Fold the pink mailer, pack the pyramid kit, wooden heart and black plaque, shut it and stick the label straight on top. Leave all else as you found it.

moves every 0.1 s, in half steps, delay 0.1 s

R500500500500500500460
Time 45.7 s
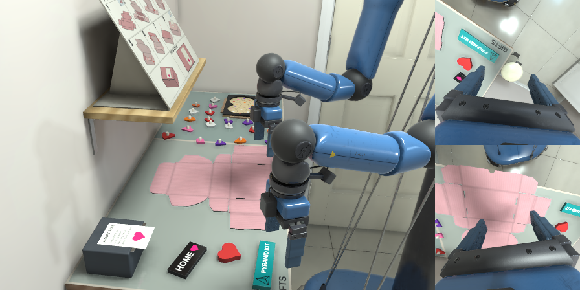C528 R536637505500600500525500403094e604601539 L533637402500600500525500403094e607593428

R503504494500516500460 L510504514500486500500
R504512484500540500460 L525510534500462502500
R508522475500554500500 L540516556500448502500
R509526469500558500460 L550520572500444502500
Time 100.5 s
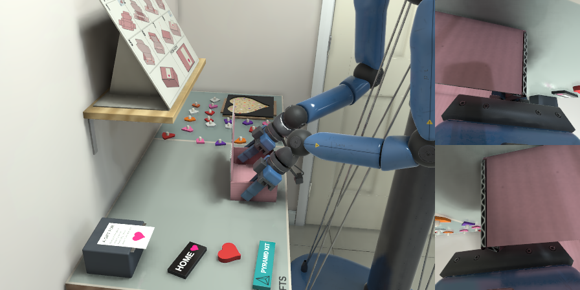C528 R521671549428568508494505400014e630607582 L521673496438578503494499400013e622607452

R497508507529502503493
R497510509535502502500
R495514509541504501500 L500508502
R495514509543504501500
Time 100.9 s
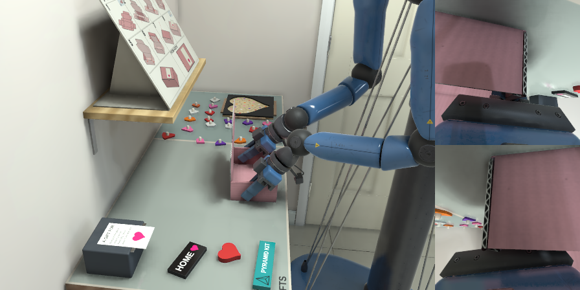C528 R521671549427567514496517401017e628607582 L521673496438578503494499400013e622607452

R496514511545506501491
R496514511539508502490
R495512509531508501512
hold
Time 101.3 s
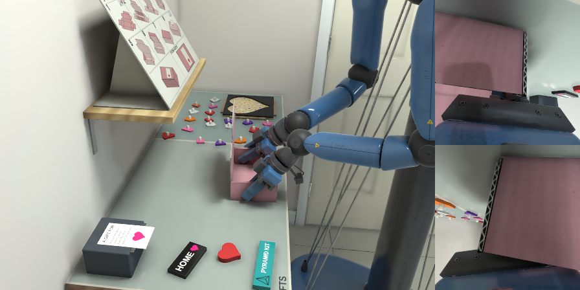C528 R521671550427565523497530405029e625608582 L521673496438578504494499400013e622607452

R495514507514506502500
R497510505495504505500
R496506503477504506495
R496502503468504505500
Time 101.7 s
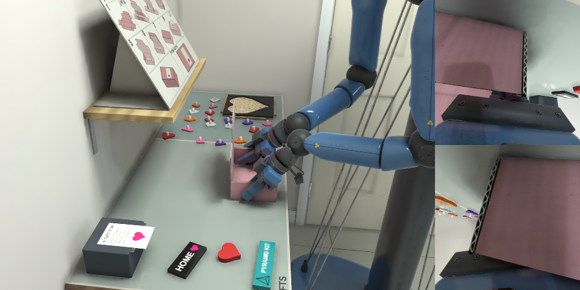C528 R521671550428565524496530405033e623608581 L521673496438578504494500400013e622607452

R498500500466502504491
R508504499467502495500
R520512501469502485500
R524514498481502481500
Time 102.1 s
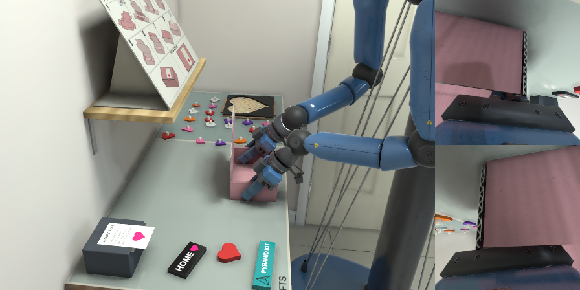C528 R522671549430571509494506400024e629607582 L521673496438578504494500400013e622607452

R522512498493500481500
R512508498498500486500
hold
hold
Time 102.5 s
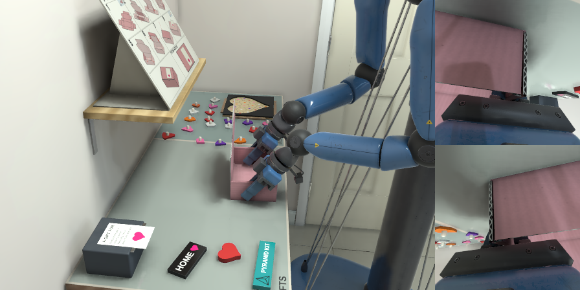C528 R526673549439579504493500400024e631607581 L521673496438578504494500400013e622607452

hold
R510476500 L502508498500500498513
R518452501 L504504497
R516452501 L512484496
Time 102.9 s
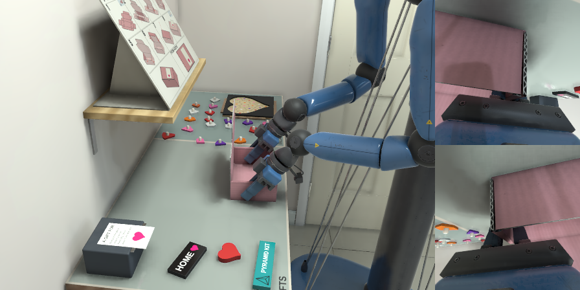C528 R527670549439579504493500400024e632606582 L521673496438578504494500400013e622607452

R512462500498500500500 L518456497
R512464498492504499500 L522440498
R514460502481508497500 L524438496500500498540
R513460508463516494500 L527442477504496497540
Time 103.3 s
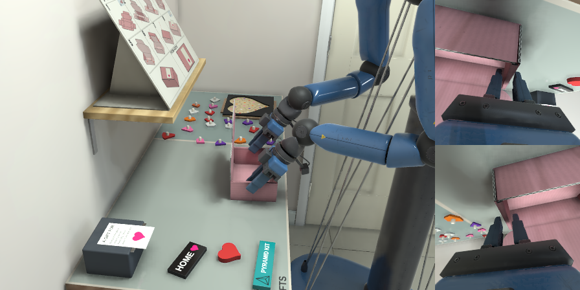C528 R530661549439580502491495400024e636605585 L525663496439579504494500400033e626606449

R510462512448522491516 L527448455509492494528
R507468519445522489500 L521470434520482487500
R504472522449522486500 L514494425529472479500
R502474524451522484500 L509506421532468474500
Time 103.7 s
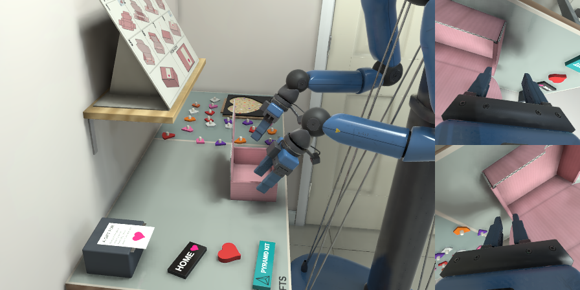C528 R533653552444581481475461411027e644603578 L531655484445583507504512401066e636603449

R499476529452520480500 L505510422532466474500
R497478531451520476500 L503512418532464472500
R493474530449522472500 L502514413531460468500
R490470528448522468500 L499514407531458464500
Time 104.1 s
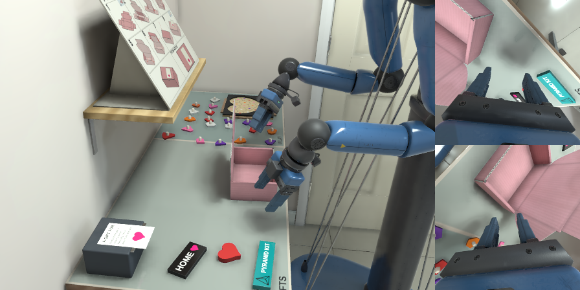C528 R533647558452578459454438437040e640604566 L532657467459590517534532411068e637603466

R489466522449522464500 L498516405528456461500
R487464516451520462500 L498518405524456460500
R484464511455518459500 L500518405521456458500
R483462507456518455500 L499518409519454456500
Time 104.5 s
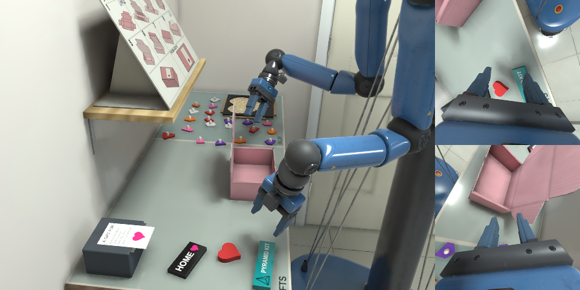C528 R530639563464569437428436471040e624608565 L532660446479594527569534436068e617608470

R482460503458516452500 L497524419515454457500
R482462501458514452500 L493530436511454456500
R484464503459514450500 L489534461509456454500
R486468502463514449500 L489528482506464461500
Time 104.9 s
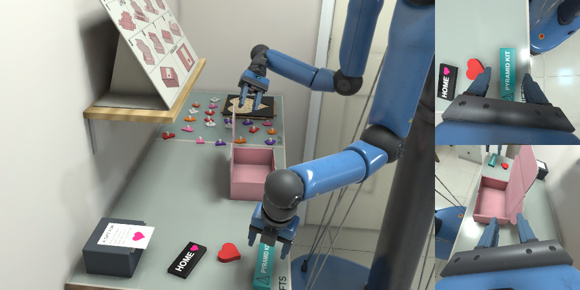C528 R526631564478556420408462499040e609609572 L531666431499594534594512468068e598609459

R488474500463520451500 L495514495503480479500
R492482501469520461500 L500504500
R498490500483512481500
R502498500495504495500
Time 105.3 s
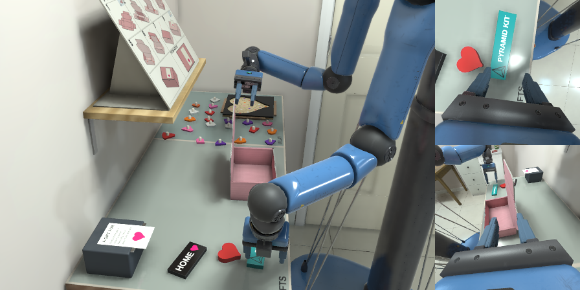C528 R524626564483541410401495516040e602609576 L530669429508593537598500480068e590608454

hold
hold
hold
L496500527
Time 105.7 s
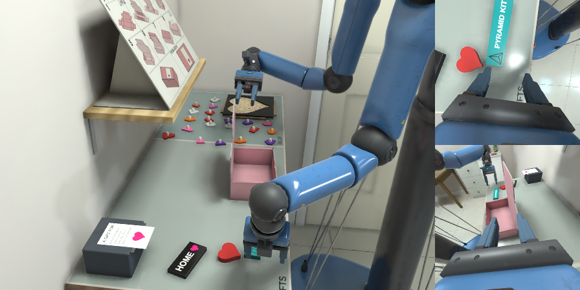C528 R524626564483540410402496517040e602609576 L530669429508593537598500480068e590608454

L493500554
L491500568
L490500575
L492502570
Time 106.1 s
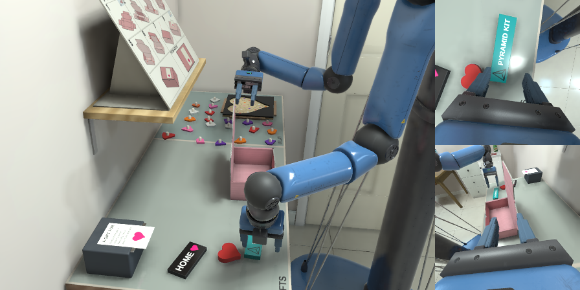C528 R524626564483540410402496517040e602609576 L528669441508593537598500480068e593609457

L492504560
L496516535
L498526511500500500497
L500526500
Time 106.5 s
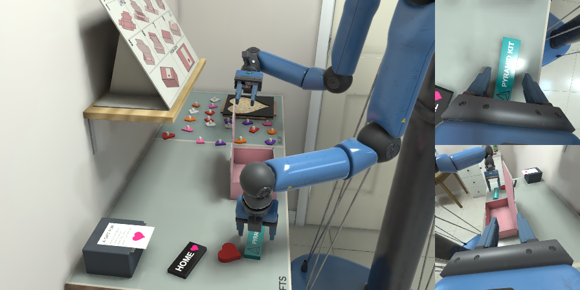C528 R524626564483540410402496517040e602609576 L527672452508593536598500480068e596609460

L500520498500500500496
R500498500 L502512500
L500504500500500500497
hold
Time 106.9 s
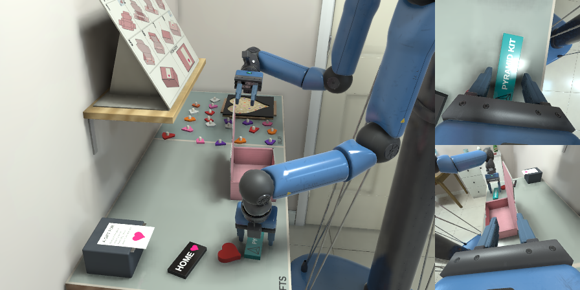C528 R524626564483540410402496517040e602609576 L527676451508593537598500480061e595609460

R500500500 L500498500500500500497
hold
L502500500500500500497
hold
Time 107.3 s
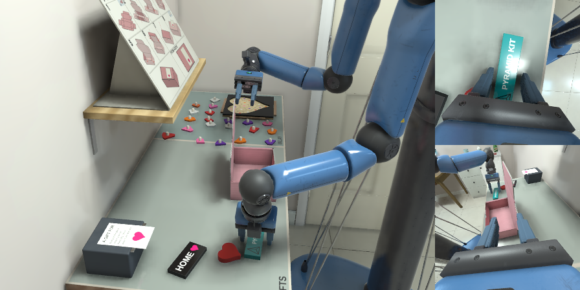C528 R524626564483540410402496517040e602609576 L527675451508593537598500480055e595609460

L500500500500500500497
hold
L500500500500500500497
hold
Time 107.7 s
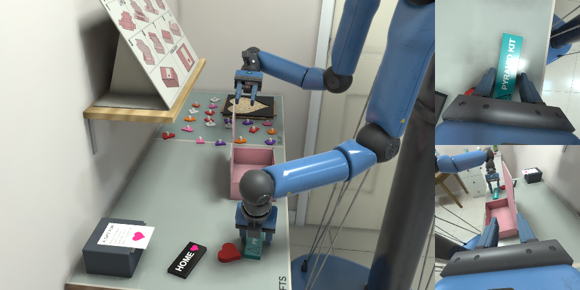C528 R524626564483540410402496517040e602609576 L527676451508593537598500480049e595609460

L500500500500500500497
hold
L500498500500500500497
hold
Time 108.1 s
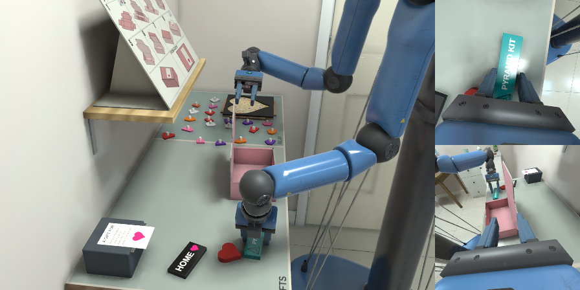C528 R524626564483540410402496517040e602609576 L527676451508593537598500480043e595609460

L500500500500500500497
hold
L500500500500500500497
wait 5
L502498500
hold
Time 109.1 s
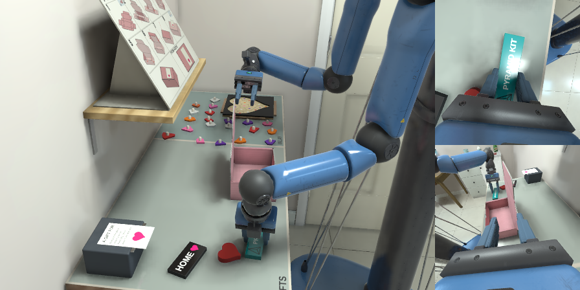C528 R524626564483540410402496517040e602609576 L527676451508593537598499480039e595609460

hold
hold
L500470500
L501440504
L505426528500496500500
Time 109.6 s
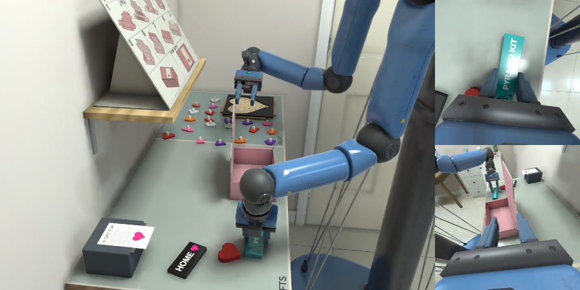C528 R524626564483540410402496517040e602609576 L527673451508593537598499480039e596609460

L507426556500492500500
L510440582500492500500
L511458600502492500500
L510478610502492500500
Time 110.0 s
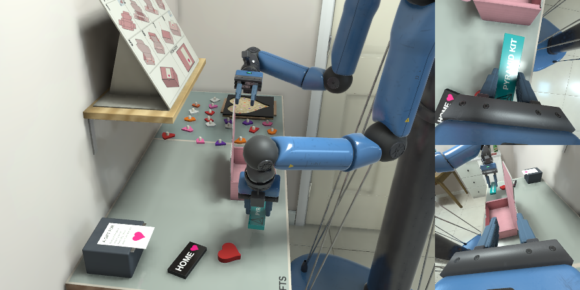C528 R524626564483540410402496517040e602609576 L528658462506593536599500484039e601609463

L507492612502492500500
L505498613502492500500
L507500612502492500500
L507498614
